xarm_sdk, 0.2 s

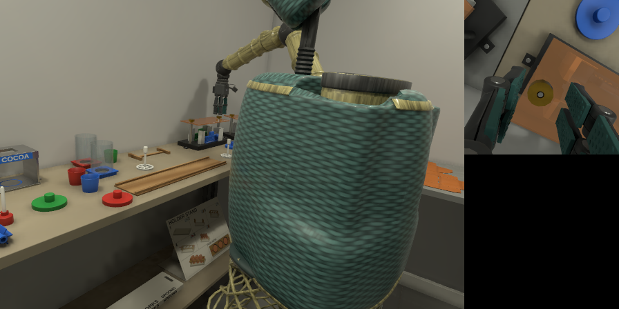R 882 -407 174, -1 0 -100, -49 87 1, 46. Base. Camera -460 670 404, 72 -64 -26, -64 -76 10
arm.set_servo_cartesian([881.5, -407.2, 173.9, 179.7, -0.3, -150.9])
arm.set_gripper_position(346)
base.move(0.0, 0.0, 0.0)

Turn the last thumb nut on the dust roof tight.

arm.set_servo_cartesian([863.8, -399.2, 222.4, 179.7, -0.3, -147.4])
